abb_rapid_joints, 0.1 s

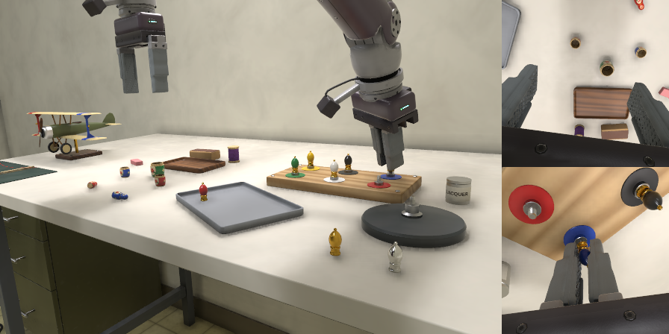R joints -5 78 11 26 0 43 29, 720 -133 51, 38 3 -93, 37 91 18, 12. L joints 6 22 25 84 0 49 -6, 485 234 188, 0 0 -100, 0 100 0, 94. Torso joints 692. Camera 103 -427 188, 68 70 -21, 71 -71 -4
T_ROB_R: MoveAbsJ [-4.9,77.7,10.8,25.8,-0.2,43.4,28.6], vmax, fine, tool0;
T_ROB_R: g_MoveTo 12.4;
T_ROB_L: MoveAbsJ [6.1,21.9,24.9,84.4,0.0,48.7,-6.1], vmax, fine, tool0;
T_ROB_L: g_MoveTo 94.0;
Set_torso [691.8];

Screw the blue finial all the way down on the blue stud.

T_ROB_R: MoveAbsJ [-4.7,77.6,10.6,26.2,0.6,43.0,57.9], vmax, fine, tool0;
T_ROB_R: g_MoveTo 0.3;
T_ROB_L: MoveAbsJ [6.0,21.8,25.0,84.5,0.0,48.7,-6.0], vmax, fine, tool0;
